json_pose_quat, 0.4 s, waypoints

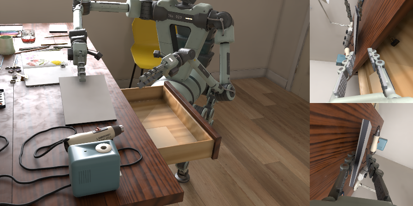R 790 -127 823, 69 56 -45, 32 32 89, 33. L 641 57 812, 87 -39 -29, -45 -38 -81, 40. Camera 1718 560 1336, -82 -34 -46, -42 91 7
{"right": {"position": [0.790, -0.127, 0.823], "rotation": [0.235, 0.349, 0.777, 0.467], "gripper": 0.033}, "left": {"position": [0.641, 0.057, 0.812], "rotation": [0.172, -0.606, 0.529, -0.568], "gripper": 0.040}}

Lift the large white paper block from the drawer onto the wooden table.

{"right": {"position": [0.794, -0.134, 0.809], "rotation": [0.288, 0.411, 0.794, 0.343], "gripper": 0.055}, "left": {"position": [0.600, 0.149, 0.790], "rotation": [0.105, -0.693, 0.496, -0.512], "gripper": 0.033}}
